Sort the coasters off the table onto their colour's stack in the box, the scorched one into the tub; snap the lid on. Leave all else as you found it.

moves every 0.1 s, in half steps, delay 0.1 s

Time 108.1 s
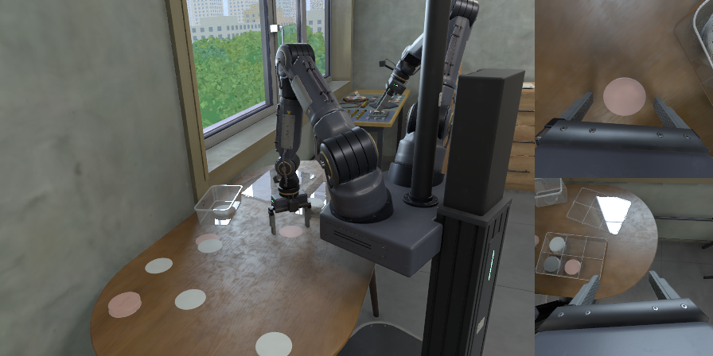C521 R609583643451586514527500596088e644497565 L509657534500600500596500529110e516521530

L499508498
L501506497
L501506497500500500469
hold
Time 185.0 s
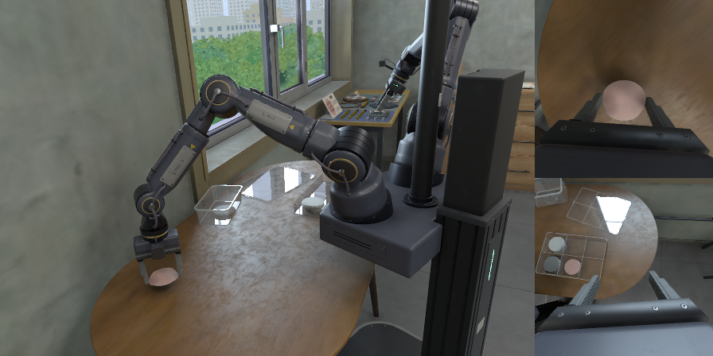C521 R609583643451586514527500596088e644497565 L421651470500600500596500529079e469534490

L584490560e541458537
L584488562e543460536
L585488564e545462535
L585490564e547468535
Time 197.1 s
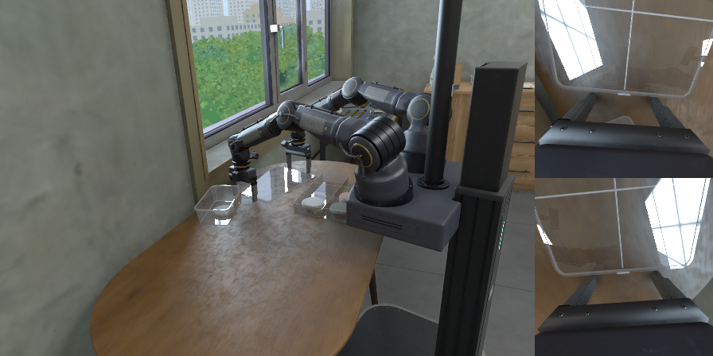C521 R528658674500600500425500567100e585562635 L467658607500600500574500433101e517566556

R494498490 L507498506
R493498488
hold
hold
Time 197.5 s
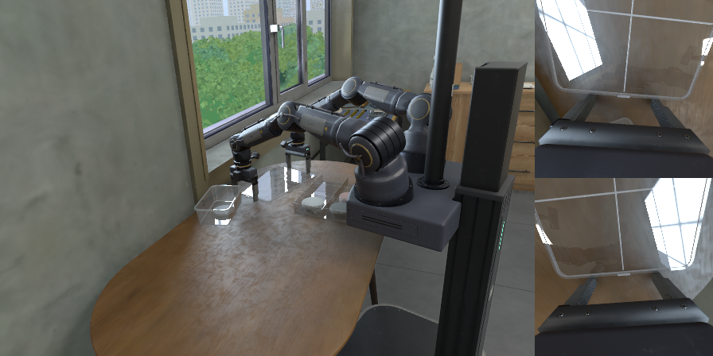C521 R528658674501600501426500567101e585562635 L468658607500600499574499433101e518566556

R493484488 L509484505
R493468488 L509468505e509486507
R493448488 L507446506
R495432487 L509432505
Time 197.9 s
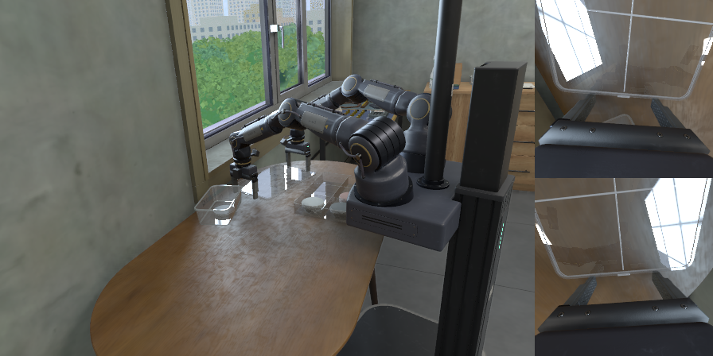C521 R528654674501600501426500567101e585560634 L468654607500600499574499433101e519564557

R495424487 L510424502
R496426484 L513426499502498499500
R512442471499496503500 L532442484502496499500
R530460457499494503500 L553460465504494498500
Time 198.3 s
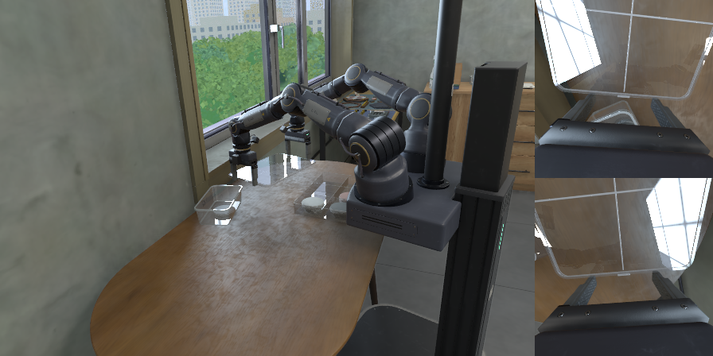C521 R528640673501600501425500567101e588550634 L469640606499600499575500434101e521553556

R542476446497492503500 L572474450504494498500
R548488439496492502500e548450500 L580488443504492498500
R552494437498492501500e545456499 L583496439504492498500e553430487
R551496435498490501500 L585496439504492498500
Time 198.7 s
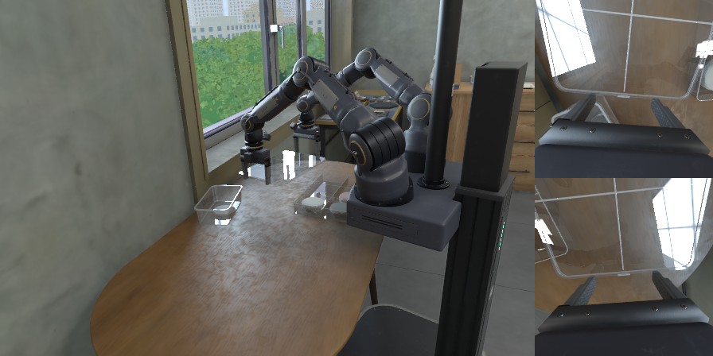C521 R539636664501600502422499563101e597536633 L483636594499600500578501437101e531533554

R549496436497490503500 L583496439502492499500
R553496435497490503500 L587498438502492499500
R553496435498490501500 L587498438504492498500
R550496434498490501500 L585496439504492498500e537456474
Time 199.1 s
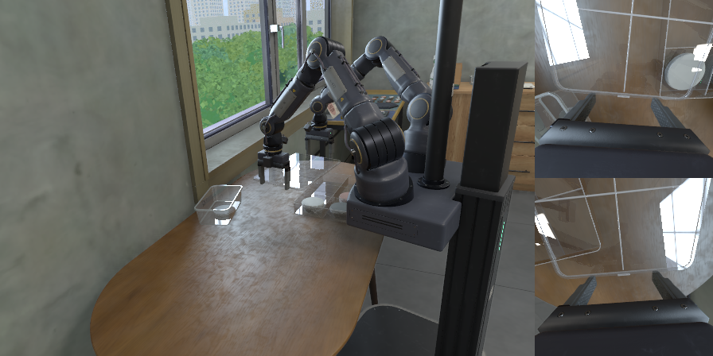C521 R551636652500600502418498558101e606526631 L500636579498600500582502442101e542520549

R552498433498492501500 L585496439504492498500e539460473
R552498433498492501500 L586498440504492498500e533464471
R550496434496490502500 L584498441504492498500e529466471
R550496434496490502500 L584498441504492498500
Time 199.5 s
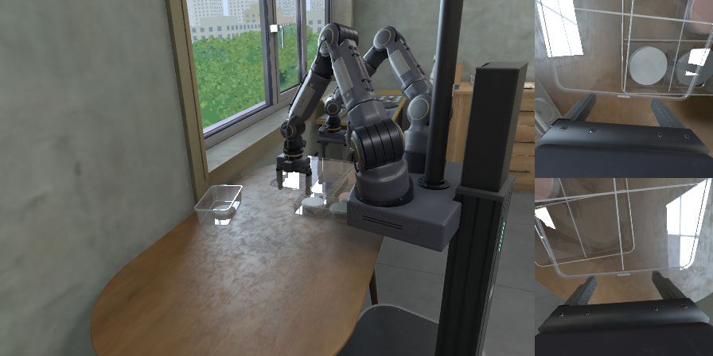C521 R563635641500600504415498553101e613518627 L517637565498600501585502447101e550511543

R552500433496492502500 L582500442504492498500
R548504434498492501500 L576504444504494498500
R539514447 L559514460504496498500
R524526460 L540524477
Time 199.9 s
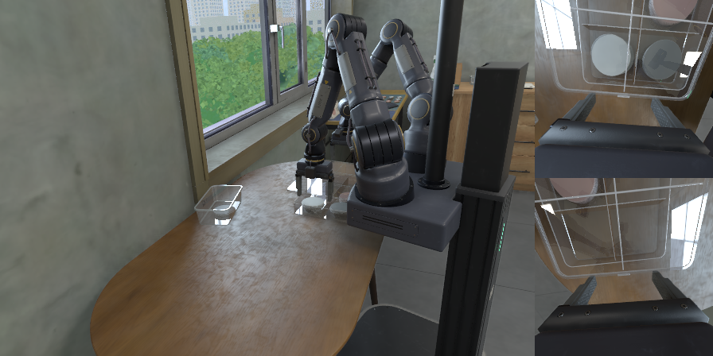C521 R575636630500600504412498548101e617512623 L533638551498600501588502452101e554505537

R511532474496498502500 L521530493
R499532483 L510530502
R496518486 L505516507
L505504507
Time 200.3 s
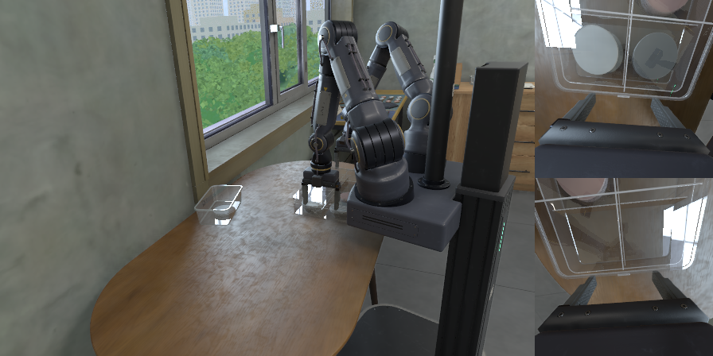C521 R578643627500600504412498547101e614514623 L536644548498600501588502453101e548508540

hold
hold
R493506488 L502502510
R493512488 L500506511
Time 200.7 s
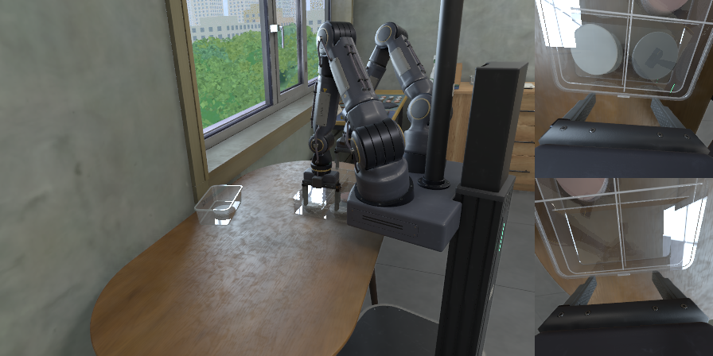C521 R578643627500600504412498547101e613514624 L536645548498600501588502453101e547509541

R493512488 L500510511
R495510487 L502510510
R495510487 L504508509
R494506490 L502504510
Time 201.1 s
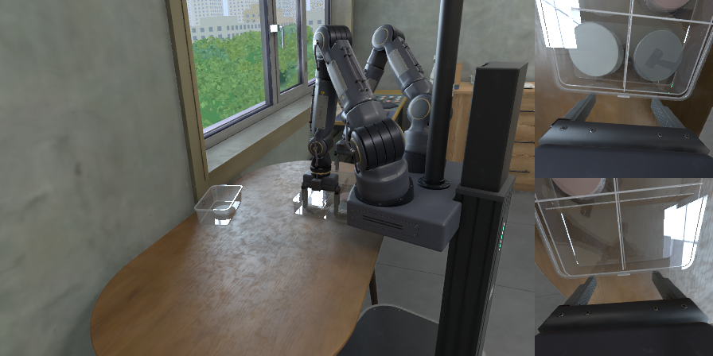C521 R578646627500600504412498547101e611516625 L536647548498600501588502452101e545511542

R492502492 L502500514
R490502498 L500500520
R490502502 L498500522
R490502502 L498498522
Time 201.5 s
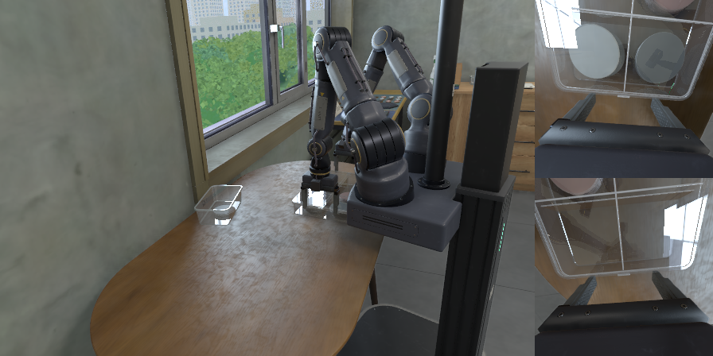C521 R577647628500600503412499547101e611517625 L535648550499600501588501452101e545512543

R492502497 L500496520502500499500
R492504492496498502500 L501498513
R493506488494498502500 L504498509501500497500
R495506487494498500500 L504500509501500497500
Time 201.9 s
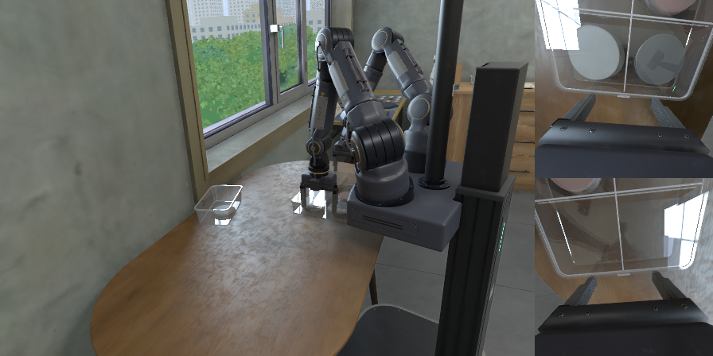C521 R577648630500600503412499547101e611518627 L535648551499600500588501452101e547512544

hold
hold
hold
R498498494 L499496503
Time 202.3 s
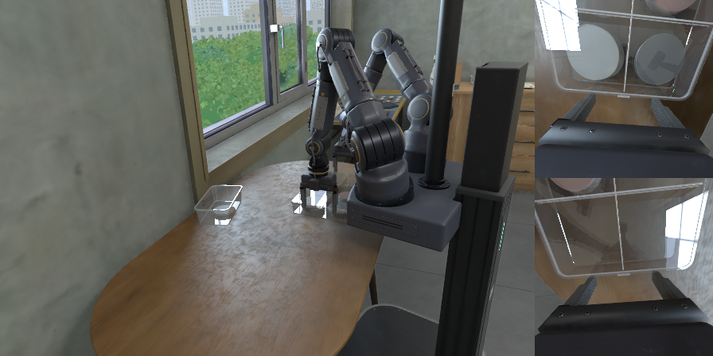C521 R577649630501600501412500547101e611519628 L535648551499600498588500452101e548513545

R500498500 L496494495
R503488503 L495488493
R503478501 L498480494
R499480492 L504480505
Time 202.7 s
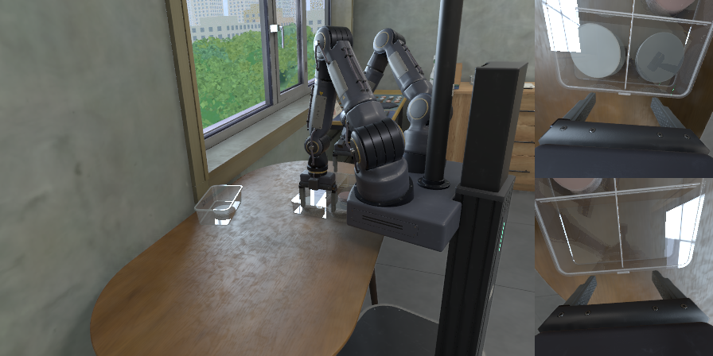C521 R577647631500600500412500547100e613519628 L534647551500600500588500452101e546511543

R493486483 L509486511
R489494479 L512494519e534502510
R488500477 L512502519
R492508482 L507508512
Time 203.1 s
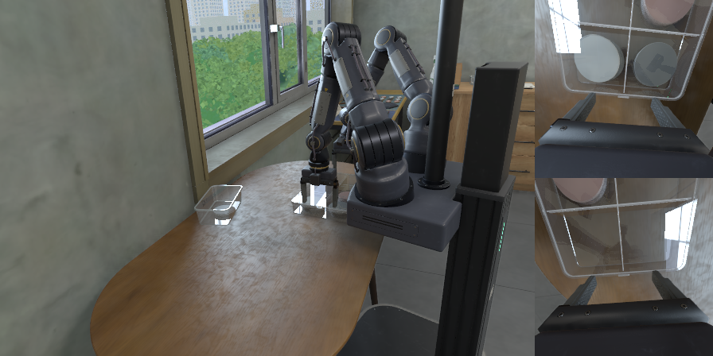C521 R575645627500600500412500547100e613517627 L536644554500600500588500452101e552510543

R499512492 L502512504
R500512496 L500514500
R499510498 L501510497
R499510498 L502508499
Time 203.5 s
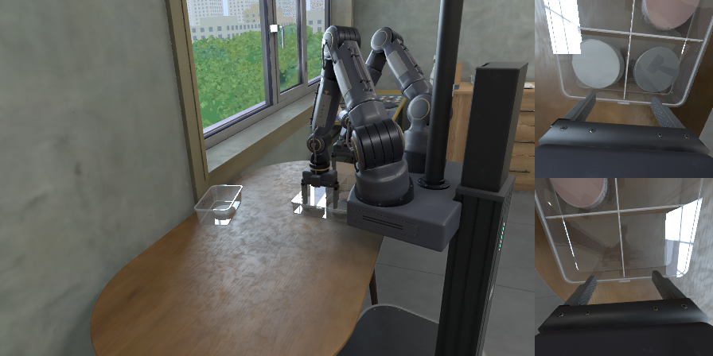C521 R575647626500600500412500547100e610518627 L536647555500600500588500452100e552512545

R499512498 L499510498
hold
hold
R499494498 L501492497
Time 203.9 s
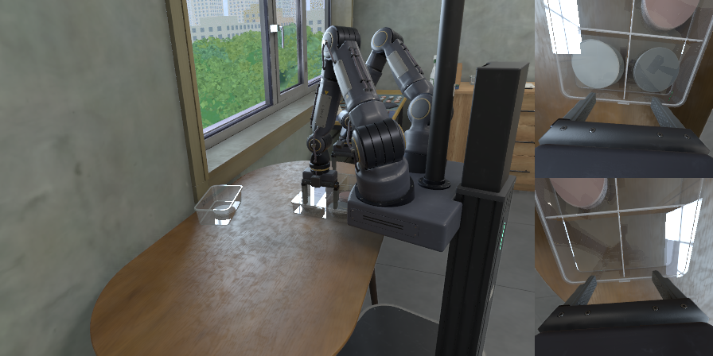C521 R575647626500600500412500547100e610519627 L536647555500600500588500452100e552512546

R500472500 L499468498
R503434503 L497434493
R508408508 L498410484
R511404517 L493404477
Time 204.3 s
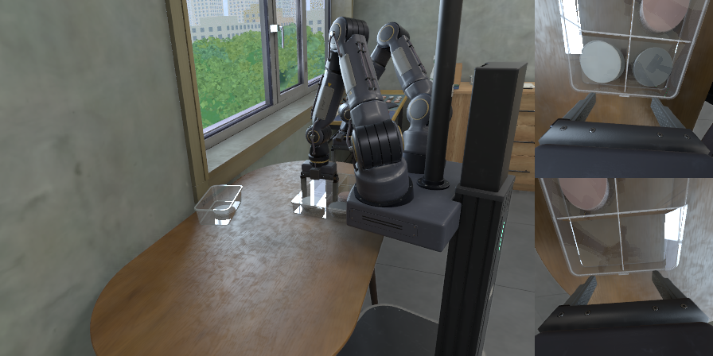C521 R575640627500600500412500547100e615514624 L536640555500600500588500452101e557507540

R514410522 L486412471e546452429
R512430523 L485430474e534466442
R511452517 L489452479e519478457
R506478508 L495478487e507490480
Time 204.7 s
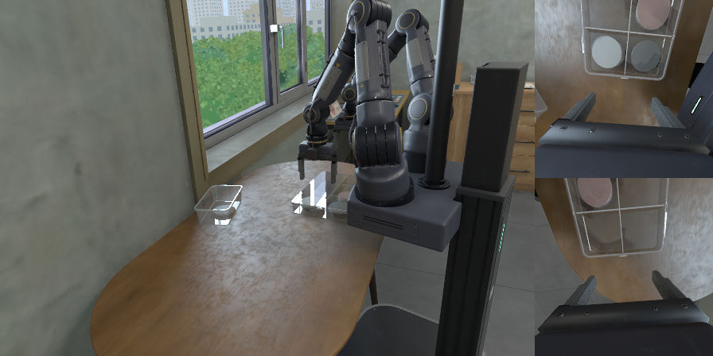C521 R578620632500600500412500547100e629505616 L533620549500600501588500452101e566496524

R501492502 Le502498495
hold
hold
hold
hold
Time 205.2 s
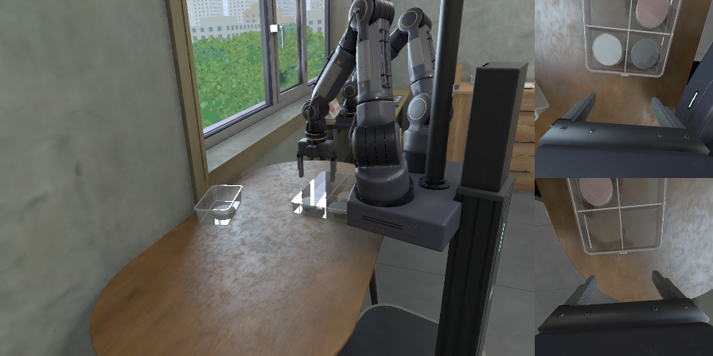C521 R578618633500600500412500547100e630504615 L533618549500600500588500453101e567494521

R501500497 L499500498
hold
R499500498
hold
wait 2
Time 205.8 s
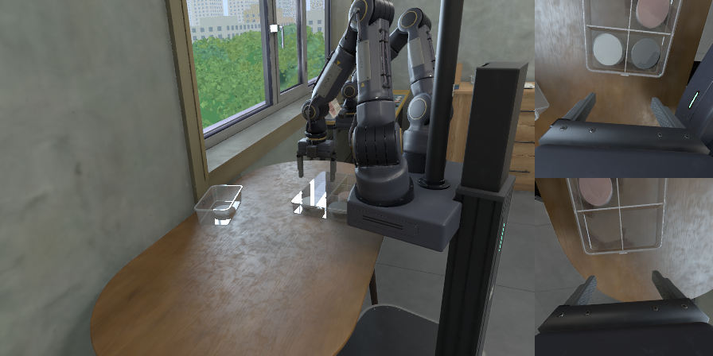C521 R578619633500600500412500547100e630504615 L533618549500600500588500453101e567494522

hold
hold
hold
hold
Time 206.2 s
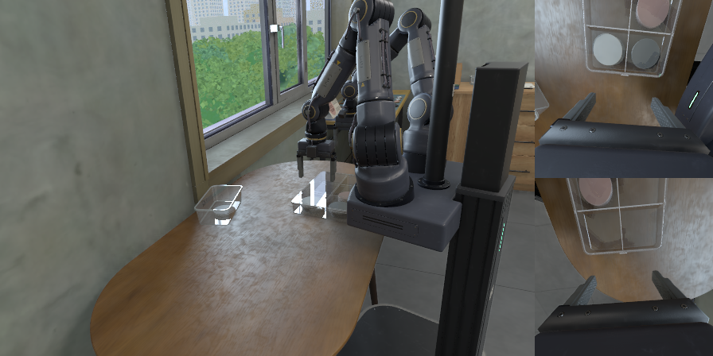C521 R578619633500600500412500547100e630504615 L533618549500600500588500453101e567494522

hold
hold
hold
hold
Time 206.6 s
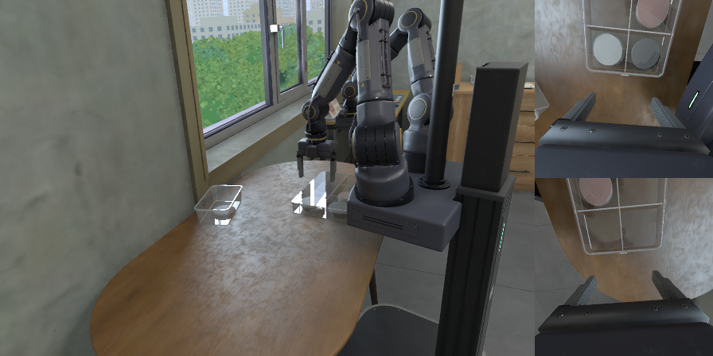C521 R578619633500600500412500547100e630504615 L533618549500600500588500453101e567494522

done
